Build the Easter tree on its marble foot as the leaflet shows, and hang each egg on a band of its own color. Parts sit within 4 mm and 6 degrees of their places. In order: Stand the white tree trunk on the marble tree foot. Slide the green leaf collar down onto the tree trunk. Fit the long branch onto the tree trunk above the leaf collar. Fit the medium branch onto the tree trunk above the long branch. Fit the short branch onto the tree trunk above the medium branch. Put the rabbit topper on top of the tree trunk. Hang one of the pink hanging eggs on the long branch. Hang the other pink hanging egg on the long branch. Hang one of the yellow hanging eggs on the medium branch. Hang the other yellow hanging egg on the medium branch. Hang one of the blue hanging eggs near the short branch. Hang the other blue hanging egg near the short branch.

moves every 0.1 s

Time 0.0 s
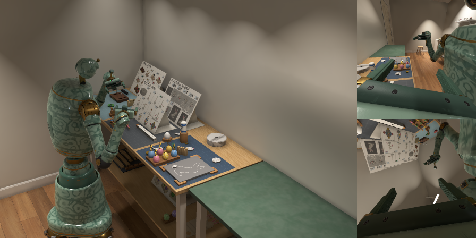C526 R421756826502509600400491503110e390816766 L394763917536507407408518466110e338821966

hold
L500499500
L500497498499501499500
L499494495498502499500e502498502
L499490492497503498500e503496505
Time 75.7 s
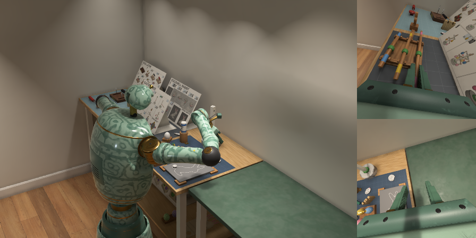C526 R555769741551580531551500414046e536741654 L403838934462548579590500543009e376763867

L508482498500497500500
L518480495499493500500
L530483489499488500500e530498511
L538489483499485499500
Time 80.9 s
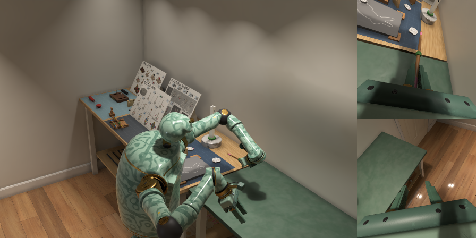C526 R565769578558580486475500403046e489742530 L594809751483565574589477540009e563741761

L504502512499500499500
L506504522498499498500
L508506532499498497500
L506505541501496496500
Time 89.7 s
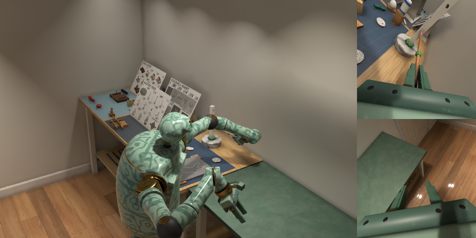C526 R565769578558580486475500403046e489742530 L591809834459540582565450557009e547759782

L501500499
L502500498
L502499496
L503500496
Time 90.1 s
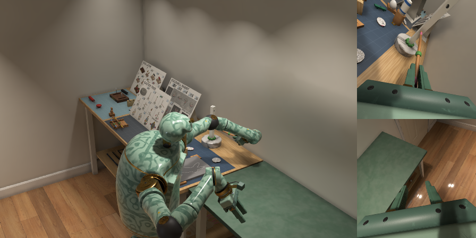C526 R565769578558580486476500403046e489742530 L591810833459539582565450557009e547760782

L504501497
L502502500
L499501503
L497500504
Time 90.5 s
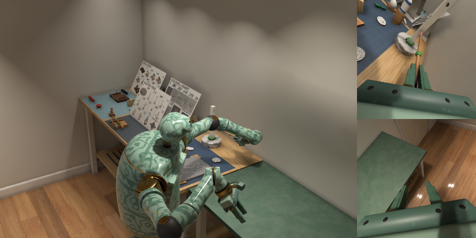C526 R565769578558580486476500403046e489742530 L592810833459539582565450557009e549760781

L496500504
L496500503
L497500503
L497499503
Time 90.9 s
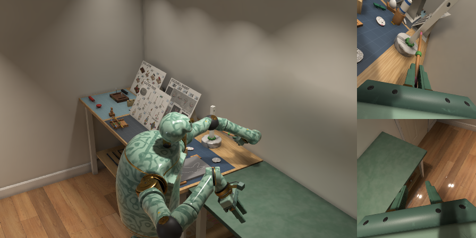C526 R565769578558580486475500403046e489742530 L591811834459540582565450557009e547760782

L497499502
hold
L499499501
hold
hold
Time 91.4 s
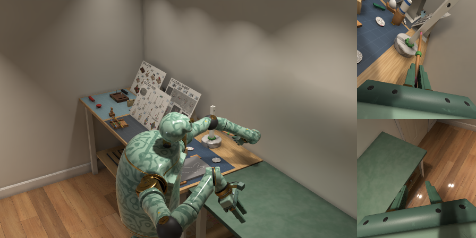C526 R565769578558580486475500403046e489742530 L590810835459540582565450557009e547760782

L496500504500500501508
L491500509
L487499515
L484499518500500499508
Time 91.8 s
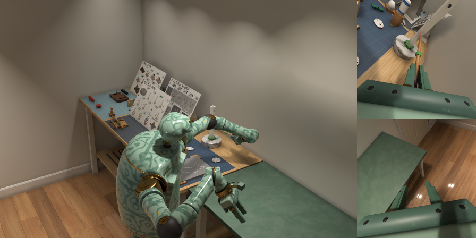C526 R565769578558580486476500403046e489742530 L587810839458539582566451557009e544760785

L482499519
L483499519
L483499519
L482499519
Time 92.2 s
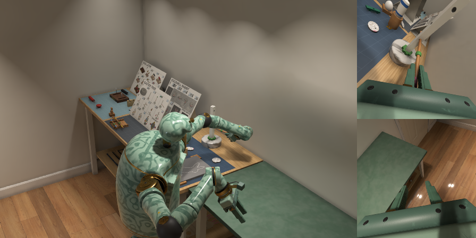C526 R565769578558580486476500403046e489742530 L580810846458540582565450557009e537760789

L482499519
L483499519
L485499517
L487500514
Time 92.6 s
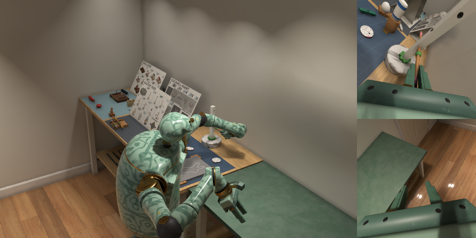C526 R565769578558580486476500403046e489742530 L572810855458540582565451557009e530760793

L490500510
L493499507
hold
L499499501
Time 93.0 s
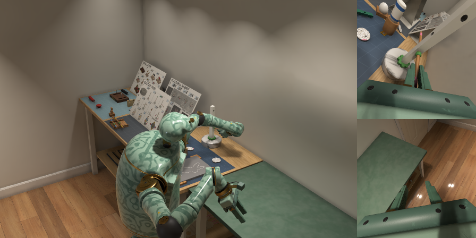C526 R565769578558580486475500403046e489742530 L569810858458540582565450557009e528760794

hold
hold
L499500500500499500516
hold
hold
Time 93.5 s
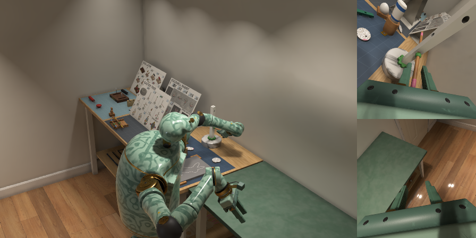C526 R565769578558580486475500403046e489742530 L568810858458540581565450558025e528760794

hold
L501499499501500500497
L503500497
L503500497500500500497
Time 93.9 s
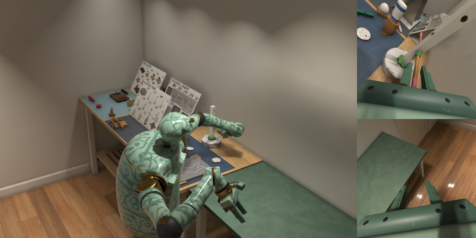C526 R565769578558580486475500403046e489742530 L569810858458539582565450558022e529760793

hold
L500499499500500499497
L499500500
L499500500500500500497
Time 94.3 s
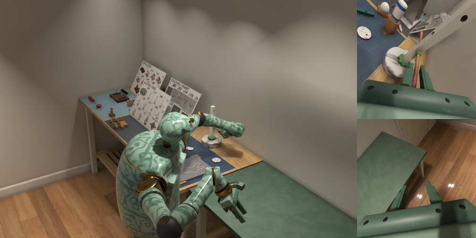C526 R565769578558580486476500403046e489742530 L570810857458539582564450558016e529760793

hold
L500499500500500500497
hold
L500500500500500500497
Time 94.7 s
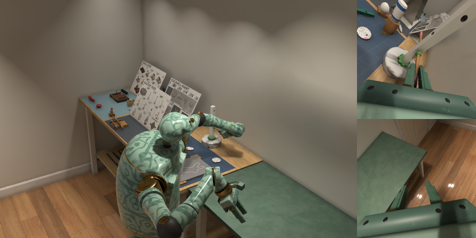C526 R565769578558580486475500403046e489742530 L569810857458539582564450558010e529760793

hold
hold
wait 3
L499499500
L498499501
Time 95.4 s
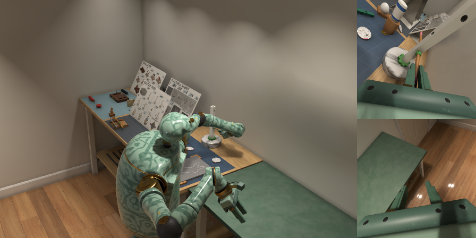C526 R565769578558580486475500403046e489742530 L569810857458539582565450558009e529760793

L498499503
L498499503
L498499502
hold
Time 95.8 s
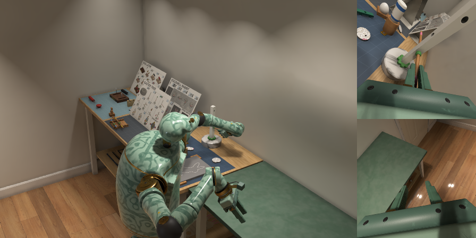C526 R565769578558580486475500403046e489742530 L569810858458539582564450558009e528760794

L499500500
hold
hold
L499499500500500500521
hold
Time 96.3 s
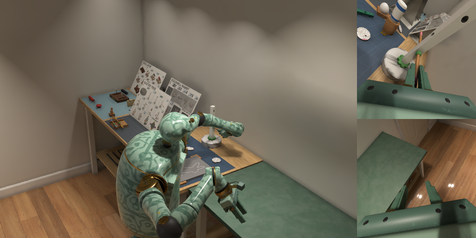C526 R565769578558580486475500403046e489742530 L568810858458539582564450558009e528760794

hold
L500500500
L501498497
L503495492
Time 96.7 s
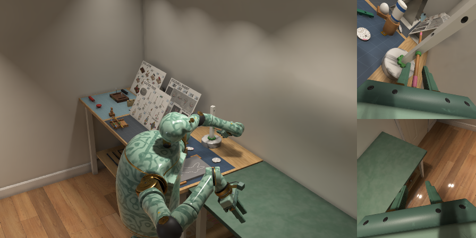C526 R565769578558580486475500403046e489742530 L569810858458539582564450558030e528760794

L508490485
L513483479500500501500
L519473478499500503500
L524464482498499505500
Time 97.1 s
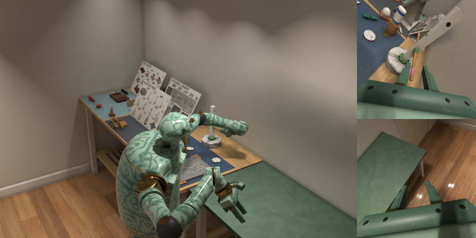C526 R565769578558580486475500403046e489742530 L575803850457539581566451558030e530759793

L527458485498500506500e524489487
L527455485498503506500e524485487
L527454485497505506500e520485487
L527455484496508507500
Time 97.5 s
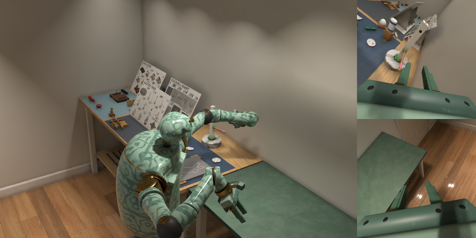C526 R565769578558580486475500403046e489741530 L587784843456539581571460558030e540753787

L528457482495512507500
L527459480495515507500
L524465480496516507500
L522473479496517507500
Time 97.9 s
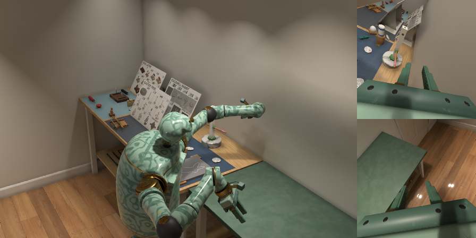C526 R565769578558580486475500403046e489742530 L599766835469542585585473545030e544748784

L521482479497517506500
L520490479498515506500
L516496482498512505500
L511500487499508504500
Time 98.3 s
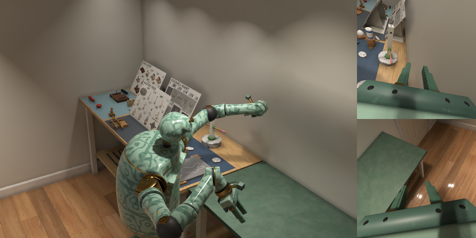C526 R565769578558580486475500403046e489742530 L608761826484545588595483526030e545746783

L505501492500505502500
L501501497500502501500
hold
hold
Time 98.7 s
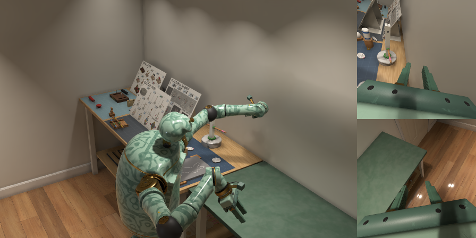C526 R565769578558580486476500403046e489742530 L610762824487544589597486522030e545746783

hold
L500499500 B499501502
B495504510
L499500501 B490508521
B485513533
